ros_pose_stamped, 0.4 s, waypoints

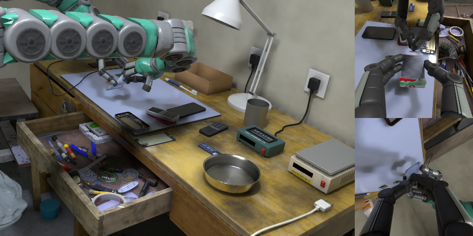R 800 97 232, 3 82 -57, -83 34 44, 0, tips 0 -5 145, 12 1 144, -12 11 147. L 802 141 211, 1 -74 -67, -100 2 -4, 39, tips 0 27 145, 12 -28 147, -12 -31 146. Camera -89 -835 705, 71 57 -42, 66 -74 12
right_pose: {position: {x: 0.8005, y: 0.0969, z: 0.2318}, orientation: {x: -0.410, y: 0.785, z: 0.404, w: 0.231}}
right_gripper: {position: 0.0000}
right_thumb: {thumb_x: 0.0000, thumb_y: -0.0052, thumb_z: 0.1449}
right_index: {index_x: 0.0115, index_y: 0.0010, index_z: 0.1437}
right_middle: {middle_x: -0.0115, middle_y: 0.0111, middle_z: 0.1473}
left_pose: {position: {x: 0.8018, y: 0.1412, z: 0.2114}, orientation: {x: 0.633, y: -0.661, z: 0.296, w: 0.274}}
left_gripper: {position: 0.0394}
left_thumb: {thumb_x: 0.0000, thumb_y: 0.0273, thumb_z: 0.1455}
left_index: {index_x: 0.0115, index_y: -0.0276, index_z: 0.1466}
left_middle: {middle_x: -0.0115, middle_y: -0.0308, middle_z: 0.1462}

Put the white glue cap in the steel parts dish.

right_pose: {position: {x: 0.7969, y: 0.0459, z: 0.2589}, orientation: {x: -0.418, y: 0.787, z: 0.389, w: 0.232}}
right_thumb: {thumb_x: 0.0000, thumb_y: 0.0113, thumb_z: 0.1361}
right_index: {index_x: 0.0115, index_y: -0.0061, index_z: 0.1400}
right_middle: {middle_x: -0.0115, middle_y: -0.0078, middle_z: 0.1383}
left_pose: {position: {x: 0.8019, y: 0.1412, z: 0.2115}, orientation: {x: 0.633, y: -0.661, z: 0.296, w: 0.274}}
left_gripper: {position: 0.0247}
left_thumb: {thumb_x: 0.0000, thumb_y: 0.0003, thumb_z: 0.1357}
left_index: {index_x: 0.0115, index_y: -0.0041, index_z: 0.1387}
left_middle: {middle_x: -0.0115, middle_y: -0.0088, middle_z: 0.1402}
